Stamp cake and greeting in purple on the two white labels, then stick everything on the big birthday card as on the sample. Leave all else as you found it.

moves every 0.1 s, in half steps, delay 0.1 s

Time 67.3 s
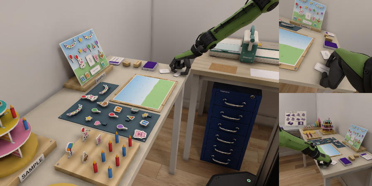C530 R547630520483596480418498558012t518528607i518564608m506544567r490541559e634540518

R497472494500498500500m500501498r500501499
R487468472500496500500
R476468447502494502500
R466472424504490502500
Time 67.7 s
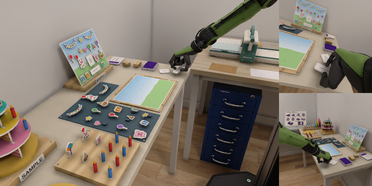C530 R546624518483596480418498556012t518528607i518564608m506545565r490542558e634536522

R460480411504490502500
R458488405504490502500
R458494405502488502500
R458500405502488502500
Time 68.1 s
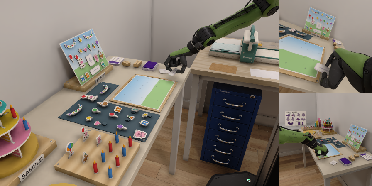C530 R538620500483597481414495551012t518528607i518564608m506545564r490542558e634545512

R458504405502488500500
R460508407500488498500
R461510413500488498500
R468510428500488498500
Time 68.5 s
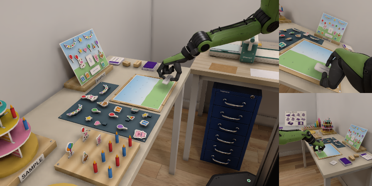C530 R529621481484597481410494543012t518528607i518564608m506545564r490542558e629558494

R476510447500492500500
R489506471498496500500
hold
hold
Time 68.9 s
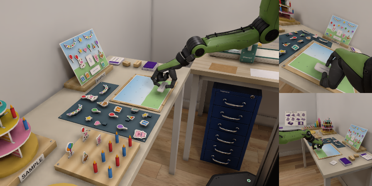C530 R523622469486597480407495537012t518528607i518564608m506545564r490542558e624563483

R500500500
R500502500
R500512500
R502520502500498500500
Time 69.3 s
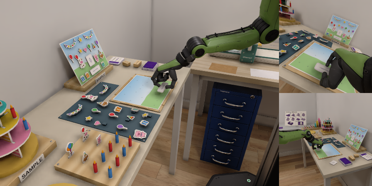C530 R523623469486597479407495537012t518528607i518564608m506545564r490542558e624563483

R502522502
R502520500
R500516500
R500512500
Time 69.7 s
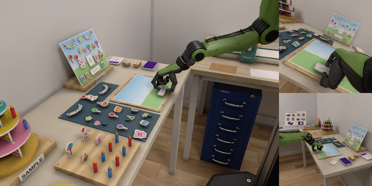C530 R524627469487597479407495536012t518528607i518564608m506545564r490542558e624563482

R500506500
R500504500
hold
R500502500
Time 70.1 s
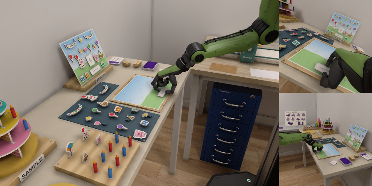C530 R524629469487597479407495536012t518528607i518564608m506545564r490542558e624564482

R500502500
hold
hold
Ri501496499
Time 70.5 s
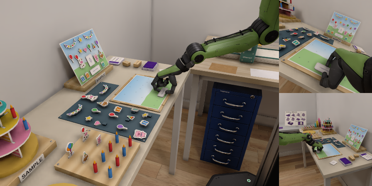C530 R524629469487597479407495536012t518528607i518564608m506545564r490542558e623564482

Rt500501500i500499500
R500494500t500499500i500501500
R498490500t500497500i500502499
R494488501t500496500i500504500
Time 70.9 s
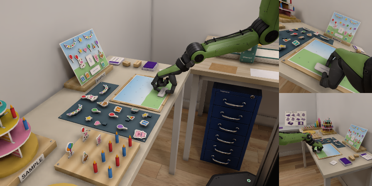C530 R524628469487597479407495536013t518527607i518565608m506545564r490542558e624564482

R488490503502500502500t499498500i499504500m500499504r500499503
R477496507501500506500i499502500m500499507r500499505
R471502511501500506500t500501499m500499507r500499506
R477504507m500500505r500499505
